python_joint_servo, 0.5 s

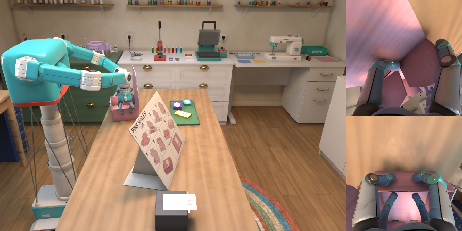R joints 78 31 -83 83 85 -77 -76, 450 -98 54, 0 -1 -100, -79 61 0, 54, tips 0 -32 121, 32 0 121, 0 35 122, -31 0 121. L joints 48 48 -63 97 -91 48 51, 425 112 26, 8 -63 -77, 99 12 1, 126, tips 0 81 117, 21 0 122, 0 -93 111, -85 0 117. Torso joints 502. Base. Camera 565 -1668 773, 10 90 -43, 99 -10 1
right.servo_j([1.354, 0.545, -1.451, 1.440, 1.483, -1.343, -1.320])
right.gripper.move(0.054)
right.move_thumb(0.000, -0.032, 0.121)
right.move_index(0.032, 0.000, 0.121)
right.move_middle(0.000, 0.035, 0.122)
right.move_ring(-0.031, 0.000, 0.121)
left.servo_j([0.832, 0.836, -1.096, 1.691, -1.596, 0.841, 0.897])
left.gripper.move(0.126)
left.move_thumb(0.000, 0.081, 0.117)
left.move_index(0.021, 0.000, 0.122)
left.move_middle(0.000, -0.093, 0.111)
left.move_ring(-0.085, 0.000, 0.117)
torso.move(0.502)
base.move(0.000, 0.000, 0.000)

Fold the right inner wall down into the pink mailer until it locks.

right.servo_j([1.354, 0.540, -1.449, 1.430, 1.487, -1.343, -1.326])
right.gripper.move(0.046)
right.move_thumb(0.000, -0.026, 0.122)
right.move_index(0.025, 0.000, 0.122)
right.move_middle(0.000, 0.035, 0.123)
right.move_ring(-0.031, 0.000, 0.123)
left.servo_j([0.806, 0.815, -1.103, 1.657, -1.594, 0.821, 0.862])
left.move_thumb(0.000, 0.082, 0.118)
left.move_index(0.039, 0.000, 0.124)
left.move_middle(0.000, -0.090, 0.114)
